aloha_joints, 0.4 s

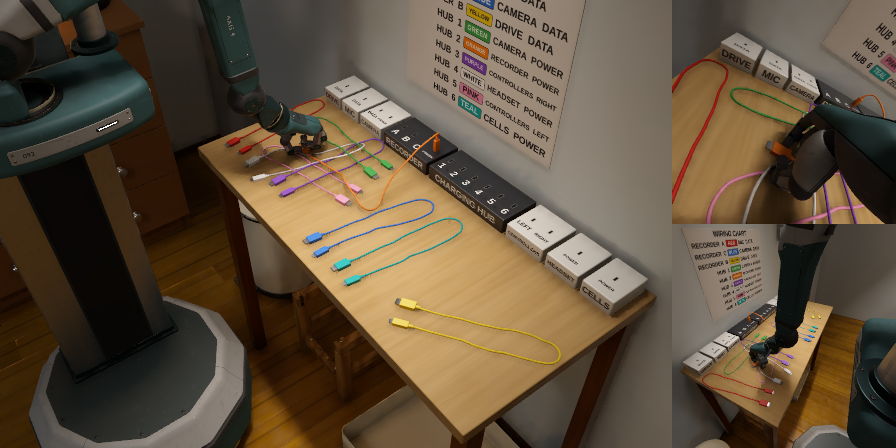R joints -83 62 112 -33 16, 100 512 -3, -16 7 -98, 34 94 1, 5, tips 16 33 105, 18 61 109, 6 45 63. Torso joints 699. Base. Camera 1156 -81 897, -62 39 -68, 57 82 -5
[-1.447, 1.085, 1.957, -0.573, 0.281, 0.05, 0.016, 0.033, 0.105, 0.018, 0.061, 0.109, 0.006, 0.045, 0.063, 0.699, 0.000, 0.000, 0.000]

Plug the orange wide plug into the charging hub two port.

[-1.439, 1.129, 1.982, -0.707, 0.575, 0.00, 0.018, 0.039, 0.104, 0.020, 0.051, 0.104, 0.006, 0.045, 0.062, 0.698, 0.000, 0.000, 0.000]
